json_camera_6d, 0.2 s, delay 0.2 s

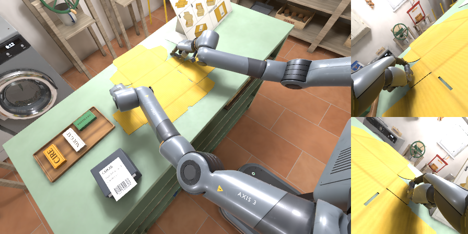R 33 -299 908, -8 34 94, -73 -66 18, 0, tips 35 78 94, 29 109 122, 6 40 65, -13 37 60. L -229 -82 812, -4 33 94, 60 76 -24, 0, tips 35 -77 94, 30 -110 120, 6 -40 65, -13 -37 60. Base. Camera 646, -8 -48 -87
{"right": {"position": [0.033, -0.299, 0.908], "rotation": [-0.682, 0.666, -0.301, -0.727, -0.663, 0.181], "gripper": 0.000, "thumb": [0.035, 0.078, 0.094], "index": [0.029, 0.109, 0.122], "middle": [0.006, 0.040, 0.065], "ring": [-0.013, 0.037, 0.060]}, "left": {"position": [-0.229, -0.082, 0.812], "rotation": [0.796, -0.559, 0.234, 0.604, 0.759, -0.242], "gripper": 0.000, "thumb": [0.035, -0.077, 0.094], "index": [0.030, -0.110, 0.120], "middle": [0.006, -0.040, 0.065], "ring": [-0.013, -0.037, 0.060]}, "base": [0.000, 0.000, 0.000]}

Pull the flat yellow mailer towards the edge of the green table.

{"right": {"position": [0.033, -0.297, 0.911], "rotation": [-0.683, 0.666, -0.299, -0.727, -0.658, 0.195], "gripper": 0.000, "thumb": [0.035, 0.078, 0.094], "index": [0.030, 0.111, 0.118], "middle": [0.006, 0.040, 0.065], "ring": [-0.013, 0.037, 0.059]}, "left": {"position": [-0.229, -0.081, 0.813], "rotation": [0.795, -0.559, 0.235, 0.605, 0.758, -0.245], "gripper": 0.000, "thumb": [0.035, -0.078, 0.094], "index": [0.030, -0.109, 0.121], "middle": [0.006, -0.040, 0.065], "ring": [-0.013, -0.038, 0.060]}, "base": [0.000, 0.000, 0.000]}
